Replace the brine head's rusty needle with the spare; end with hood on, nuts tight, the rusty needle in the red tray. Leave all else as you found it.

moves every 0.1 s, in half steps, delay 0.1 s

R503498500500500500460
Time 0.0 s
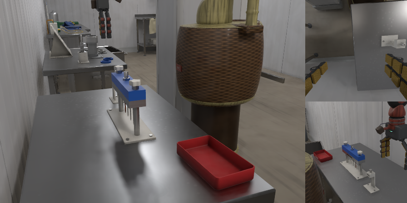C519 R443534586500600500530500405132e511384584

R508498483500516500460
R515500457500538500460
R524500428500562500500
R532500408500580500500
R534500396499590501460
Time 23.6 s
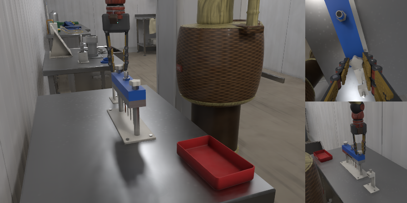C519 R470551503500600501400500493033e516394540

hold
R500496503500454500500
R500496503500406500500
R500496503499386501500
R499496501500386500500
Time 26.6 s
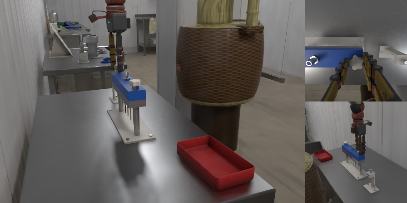C519 R469551503500600500463500593034e517394540

hold
hold
R500498503500508500500
R501496501500546500500
R501496501500588500500
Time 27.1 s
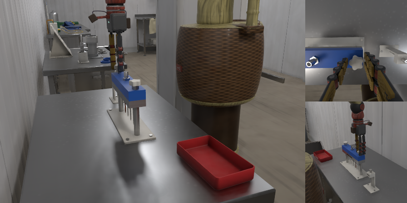C519 R469551503500600500468500595042e517394540

R501496501500608500500
R502498504500612500500
R502496504500614500500
R500496503500614500500
R501496501500614500500
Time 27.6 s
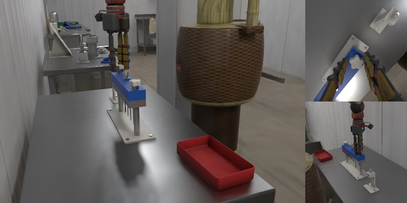C519 R469551503500600500563500578042e517394540

R503498503500614500500
R500496503499614501500
R500496503499614501500
R502496504500614500500
R503498503500612500500
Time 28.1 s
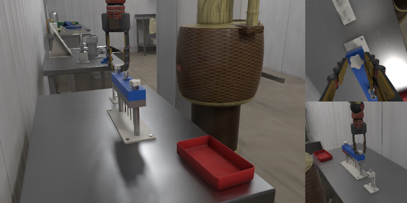C519 R469551503500600500600500495042e517394540

R501498501500612500500
R501496501500614500500
R500496503499614499500
R502496504499614501500
R502496504500614500500
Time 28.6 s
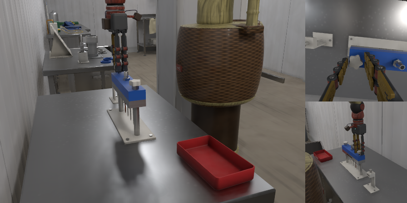C519 R469551503500600500546500411042e517395540

R503496503500614500500
R501496501500614500500
R501498501499612501500
R500496503499612501500
R502496504500614500500
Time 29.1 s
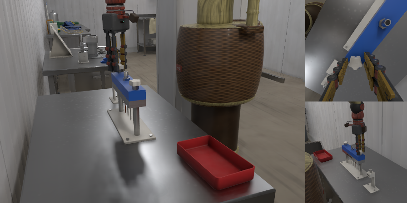C519 R469551503500600500437500422042e517395540

R502496504500614500500
R501498501500606500500
R501498501499566501500
R501496501499524501500
hold
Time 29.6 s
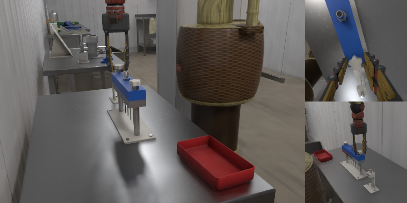C519 R469551503500600500400500493042e517395540

R502496504500500500480
hold
hold
R501496501
hold
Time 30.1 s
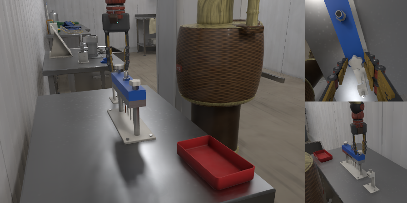C519 R469551503500600500400500493041e517395540

hold
hold
hold
hold
hold
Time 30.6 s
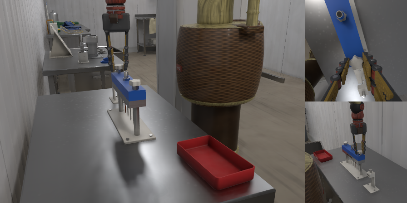C519 R470551503500600500400500493032e517395540

R500496503500492500500
R500496503500456500500
R500496503500416500500
R499496501500394500500
R499496501500388500500
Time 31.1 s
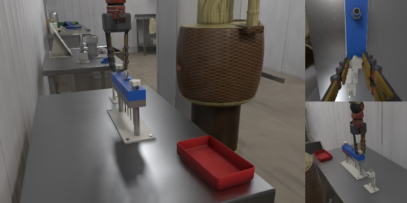C519 R470551503500600500411500454032e517395540

R499496501500388500500
R499496501500390500500
R499496501500390500500
R497496500500390500500
R497496500500388500500
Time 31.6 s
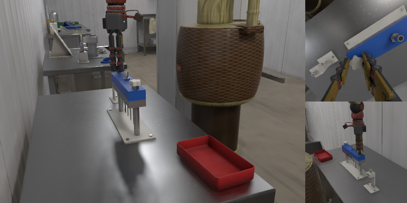C519 R470551503500600500491500400032e517395540

R499496499500388500500
R499496499500390500500
R499496499500390500500
R499496499500388500500
R500496497500388500500
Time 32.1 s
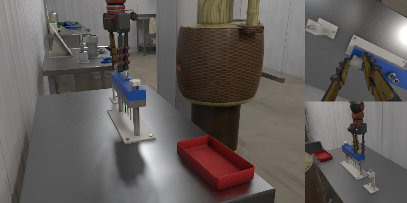C519 R470551504500600500580500440032e517395541

R501496499500390500500
R501496499500390500500
R501496499500388500500
R501496499500388500500
R501496499500390500500
